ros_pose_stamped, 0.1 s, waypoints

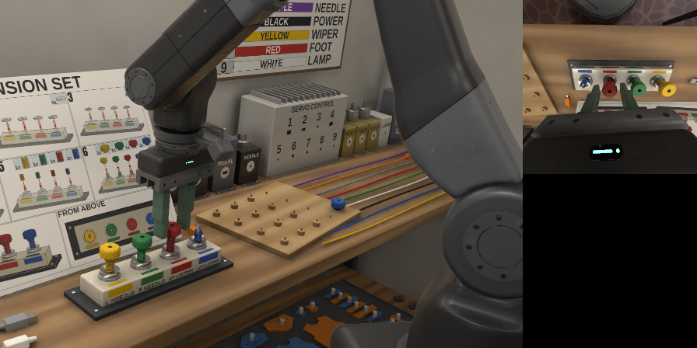R 396 299 85, 0 0 -100, -61 79 0, 37. Base. Camera -448 431 492, 90 -28 -34, -25 -96 11
pose: {position: {x: 0.3959, y: 0.2994, z: 0.0851}, orientation: {x: 0.324, y: -0.946, z: 0.000, w: 0.001}}
gripper: {position: 0.0366}
base: {forward: 0.0000, left: 0.0000, turn_left: 0.000}

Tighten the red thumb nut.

pose: {position: {x: 0.3959, y: 0.2989, z: 0.0847}, orientation: {x: 0.320, y: -0.947, z: 0.002, w: 0.002}}
gripper: {position: 0.0136}
base: {forward: 0.0008, left: -0.0003, turn_left: 0.000}
